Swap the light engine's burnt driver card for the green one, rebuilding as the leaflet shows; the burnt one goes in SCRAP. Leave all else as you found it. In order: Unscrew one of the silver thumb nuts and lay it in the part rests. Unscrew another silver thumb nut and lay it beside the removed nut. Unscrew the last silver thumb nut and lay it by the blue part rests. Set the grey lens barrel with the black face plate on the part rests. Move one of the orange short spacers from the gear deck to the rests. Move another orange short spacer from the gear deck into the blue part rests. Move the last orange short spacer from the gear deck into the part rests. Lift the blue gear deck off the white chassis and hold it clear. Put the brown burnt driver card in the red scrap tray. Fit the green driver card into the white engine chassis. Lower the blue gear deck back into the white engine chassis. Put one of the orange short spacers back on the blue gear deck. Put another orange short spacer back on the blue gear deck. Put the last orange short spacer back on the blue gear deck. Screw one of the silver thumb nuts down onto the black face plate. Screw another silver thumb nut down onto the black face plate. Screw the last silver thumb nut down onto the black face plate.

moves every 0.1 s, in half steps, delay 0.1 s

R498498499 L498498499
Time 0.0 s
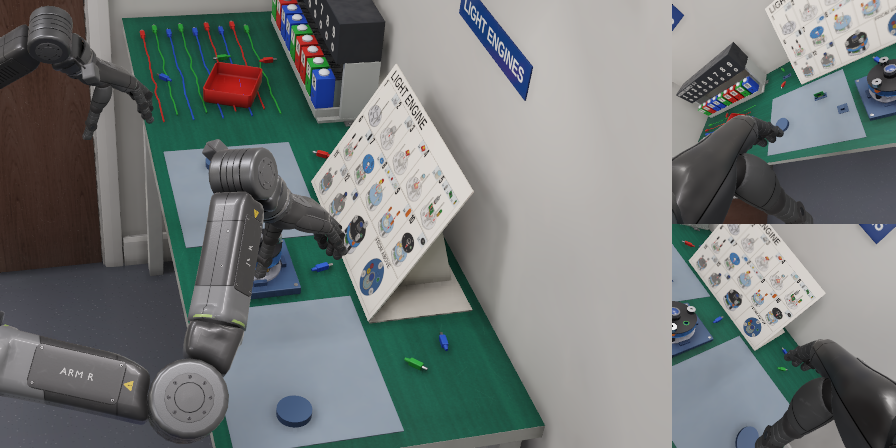C537 R504751557500600500580500560096t515488623i521606624m504606625r487607622l472604602e473745476 L424760652500600500420500439096t515512623i521394624m504394625r487393622l472396602e339755645

B502503498
B507509491
B515519482
B523528474
B529536467
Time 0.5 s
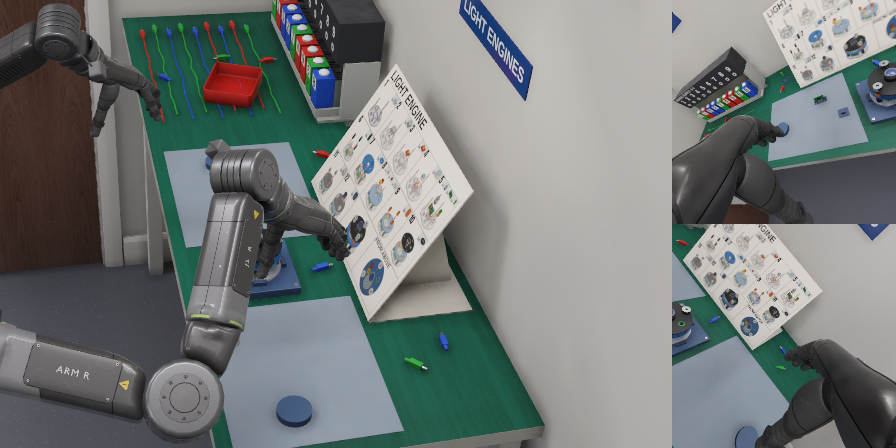C537 R505751556500600500582500558096t515488623i521606624m504606625r487607622l472604602e472745478 L428759655500600500418500442096t515512623i521394624m504394625r487393622l472396602e342755650

B535542460
B539548455
B542551451
B543552450
B544552450
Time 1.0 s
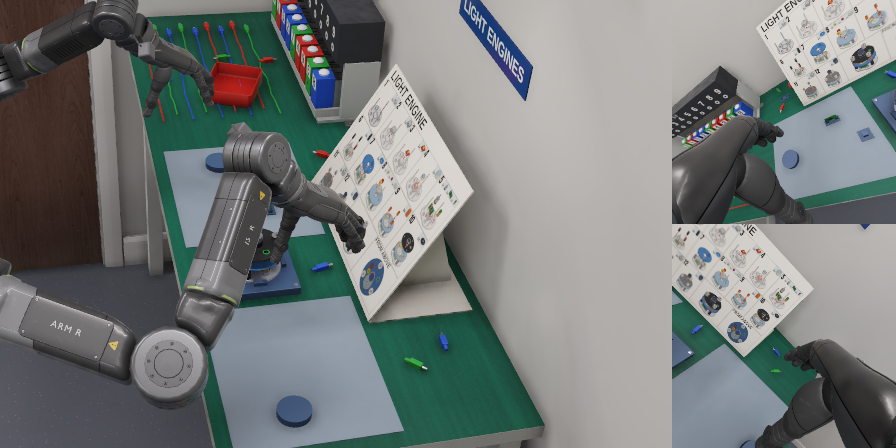C537 R512751564500600500590500544096t515488623i521606624m504606625r487607622l472604602e467745490 L451760673500600500410500456096t515512623i521394624m504394625r487393622l472396602e363755679

B542550453
B540548454
B535543459
B529536466
B522527475
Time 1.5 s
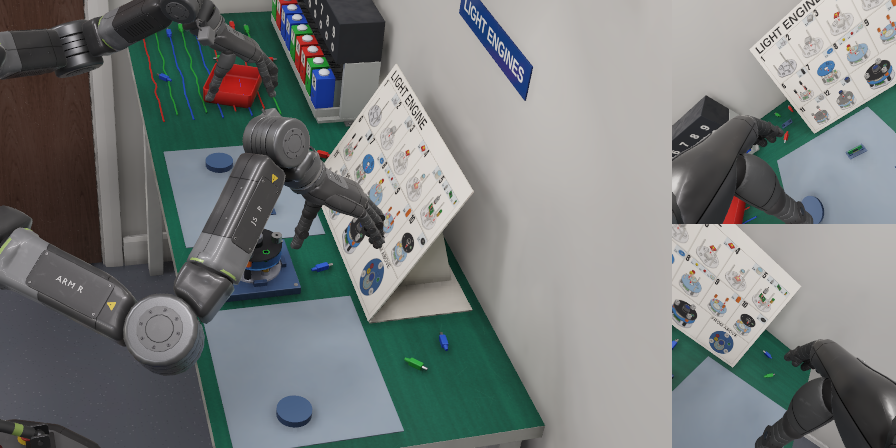C537 R520752571500600500596500529096t515488623i521606624m504606625r487607622l472604602e463745504 L477761688500600500404499471096t515512623i521394624m504394625r487393622l472396602e393755708

B515518482
B508509491
hold
hold
hold
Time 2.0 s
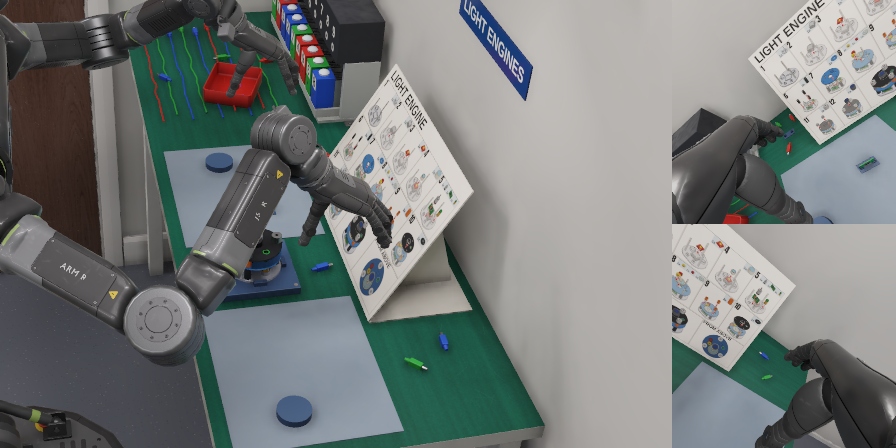C537 R522752571500600500597500525096t515488623i521606624m504606625r487607622l472604602e462745508 L485760690500600500403500475096t515512623i521394624m504394625r487393622l472396602e404755717

hold
hold
hold
hold
hold
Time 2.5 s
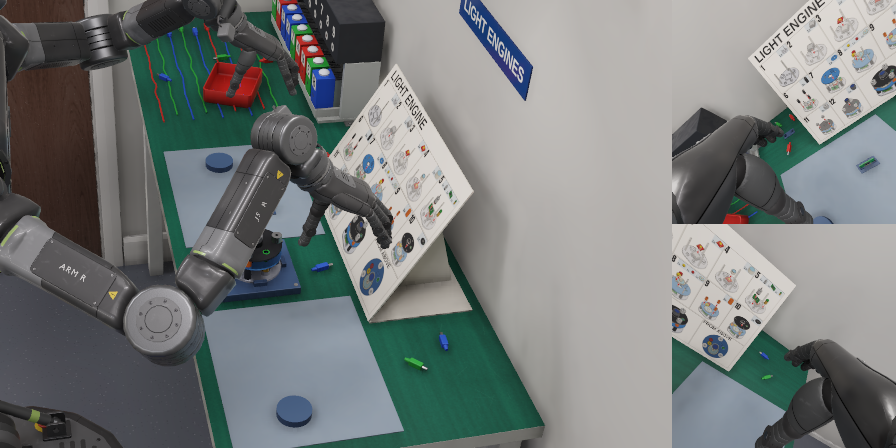C537 R522752571500600500597500525096t515488623i521606624m504606625r487607622l472604602e462745509 L485760691500600500403500475096t515512623i521394624m504394625r487393622l472396602e404755717

hold
R498496499 L498496501
Re507506504 L498496501e508506500
R498496501e512512505 Le515512500
Re515518508 Le519520501
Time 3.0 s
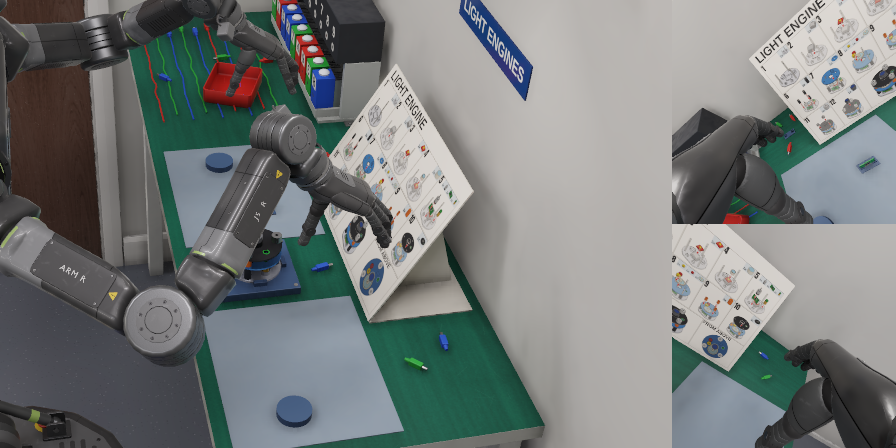C537 R522752571500600500597500525096t515488623i521606624m504606625r487607622l472604602e463745509 L485760691500600500403500475096t515512623i521394624m504394625r487393622l472396602e404755717

R498492501e517518510 Le521518502
R498494499e519520509 L498494499e523520502
Re519522509 Le528522503
Re522522511 Le530524502
Re522524513 Le530526502
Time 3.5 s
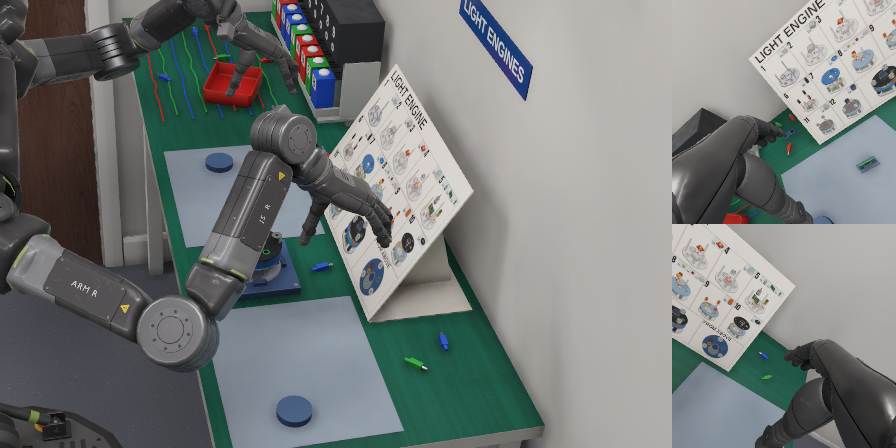C537 R522751571500600500597500525096t515488623i521606624m504606625r487607622l472604602e467750511 L485760691500600500403500475096t515512623i521394624m504394625r487393622l472396602e409760717

Re522524513 Le530524502
R498498499e520522513 L498498499e527522501
Re518518512 Le523518502
R498498501e515514508 L498498499e519514501
Re510510508 Le515512500
